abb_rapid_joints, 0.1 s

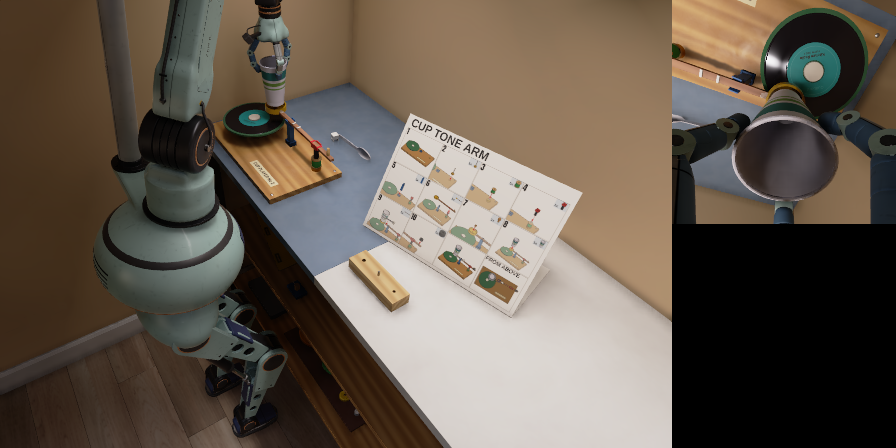R joints -42 17 98 -7 59 -35, 356 311 1044, 0 -2 -100, 17 99 -2, 68, tips 0 -42 146, 37 21 146, -37 21 146. Torso joints 272. Base. Camera -249 -906 1716, 41 60 -69, 84 -55 3
MoveAbsJ [-41.7,17.2,98.4,-7.1,59.3,-35.0], vmax, fine, tool0;
g_MoveTo 68.2;
Set_thumb [0.0,-41.6,146.1];
Set_index [37.1,20.6,146.3];
Set_middle [-36.7,21.0,146.2];
Set_torso [271.5];
Set_base [0.0,0.0,0.0];

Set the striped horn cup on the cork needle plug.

MoveAbsJ [-41.6,17.7,99.0,-7.2,58.3,-35.0], vmax, fine, tool0;
g_MoveTo 64.3;
Set_thumb [0.0,-39.6,146.1];
Set_index [35.7,19.0,146.2];
Set_middle [-34.7,20.3,146.7];
